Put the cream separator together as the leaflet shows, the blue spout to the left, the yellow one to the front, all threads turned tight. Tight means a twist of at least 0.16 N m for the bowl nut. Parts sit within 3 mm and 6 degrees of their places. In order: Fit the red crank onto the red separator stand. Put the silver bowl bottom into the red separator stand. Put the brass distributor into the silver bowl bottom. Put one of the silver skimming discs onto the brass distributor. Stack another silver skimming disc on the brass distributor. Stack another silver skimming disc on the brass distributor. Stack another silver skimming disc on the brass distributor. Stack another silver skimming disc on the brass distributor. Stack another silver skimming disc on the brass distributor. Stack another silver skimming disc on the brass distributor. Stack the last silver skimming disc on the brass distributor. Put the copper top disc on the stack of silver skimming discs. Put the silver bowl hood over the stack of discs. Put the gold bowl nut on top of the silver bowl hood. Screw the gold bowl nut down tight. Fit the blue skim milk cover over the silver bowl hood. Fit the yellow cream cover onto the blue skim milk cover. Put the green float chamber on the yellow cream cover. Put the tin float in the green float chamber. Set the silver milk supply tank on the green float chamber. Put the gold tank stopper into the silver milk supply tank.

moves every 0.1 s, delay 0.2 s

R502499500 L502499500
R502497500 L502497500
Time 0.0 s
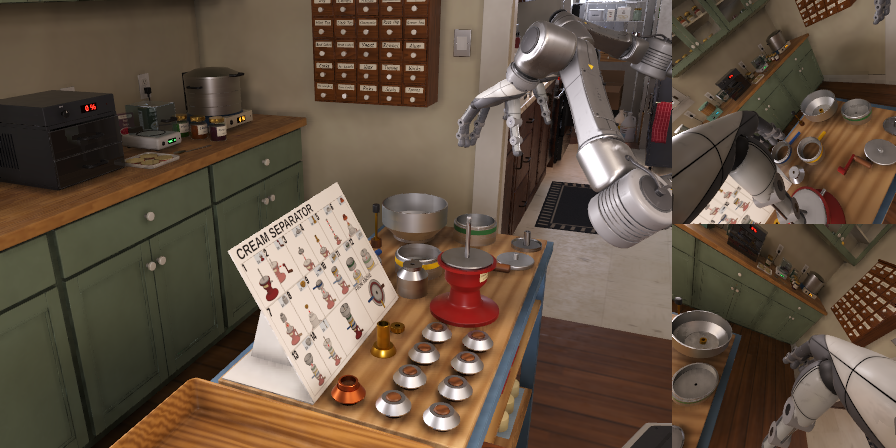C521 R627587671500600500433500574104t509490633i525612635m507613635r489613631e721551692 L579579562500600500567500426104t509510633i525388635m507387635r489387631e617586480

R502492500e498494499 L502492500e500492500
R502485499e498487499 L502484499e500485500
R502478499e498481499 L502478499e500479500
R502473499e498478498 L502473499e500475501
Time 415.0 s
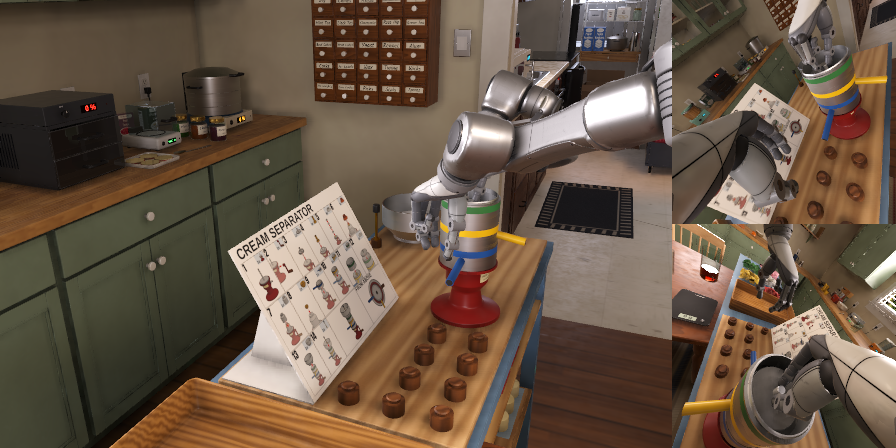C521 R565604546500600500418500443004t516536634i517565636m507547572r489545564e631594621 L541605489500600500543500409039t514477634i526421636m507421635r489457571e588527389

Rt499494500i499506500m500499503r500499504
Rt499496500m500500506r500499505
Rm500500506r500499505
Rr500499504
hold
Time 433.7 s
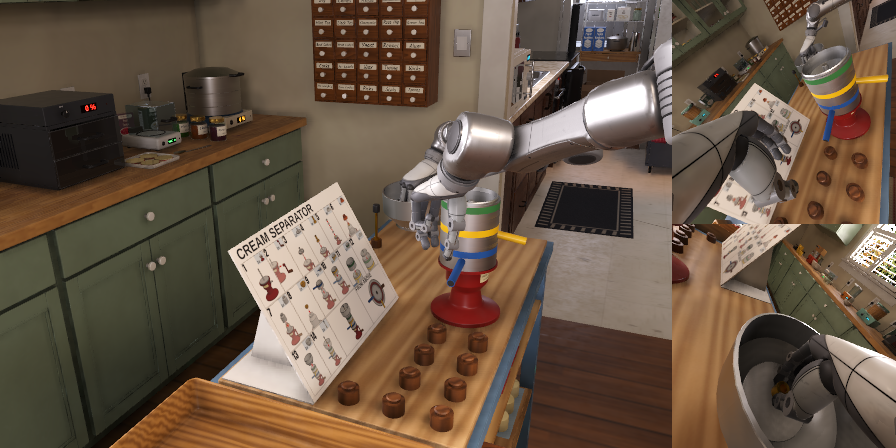C521 R551646648500600501410500457011t516537633i526564635m504565635r489545563e656598640 L541605489500600500543500409039t514477634i526421636m507421635r489457571e588527389

R505462454t502532485r500502499
R505462454t502532485i496481492m503480489
R505462454t502532485
R505461454t501532485
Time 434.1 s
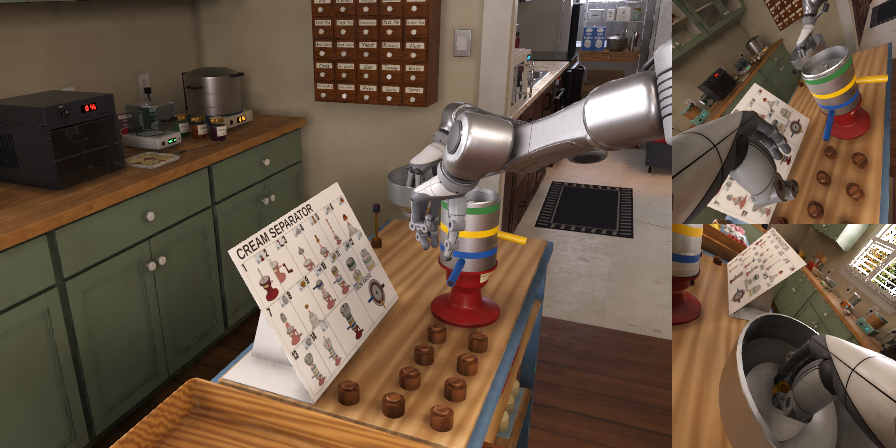C521 R553630630500600501409500458011t517538633i526564635m503565635r489546560e660597642 L540605489500600500543500409039t514477634i526421636m507421635r489457571e588527389

R505461453t501532485i495482492m499481490
R505462453t501530487i495483493m498482491
R505462453t501529487i495484493
R505462454t500528488m499481490
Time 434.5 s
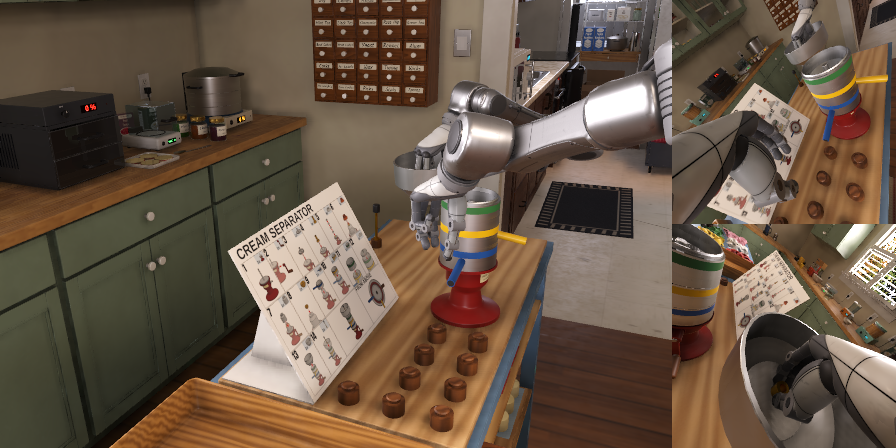C521 R556615611500600501409500458012t516537633i528564635m507566636r489547560e657595642 L541605489500600500543500409039t514477634i526421636m507421635r489457571e588527389

R505461454t500527488
R505462453t500527488
R505463452t500528488m500481490
R505468450t501530487i495483493m500480490
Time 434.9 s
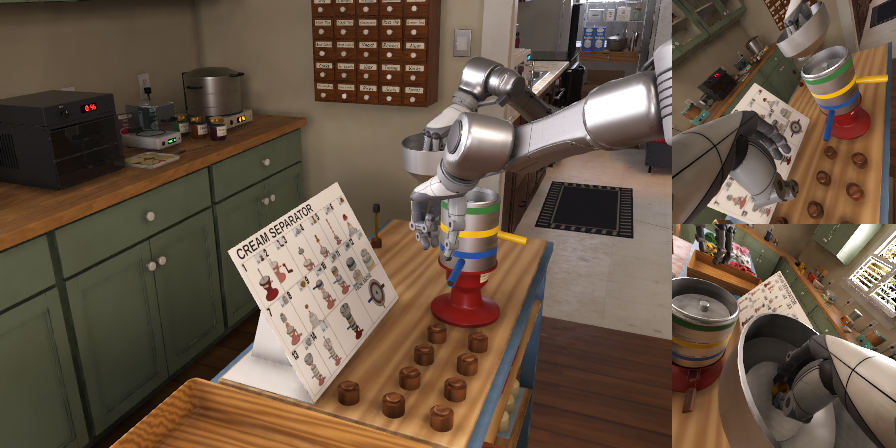C521 R559599593500600500409500457012t516537633i527564635m506566636r489547560e649591640 L541605489500600499543500409039t514477634i526421636m507421635r489457571e588527389

R506473447t501531486m499480489
R507480444t501531486
R507487442t501531486
R507494442t501532485i497482492m503480489
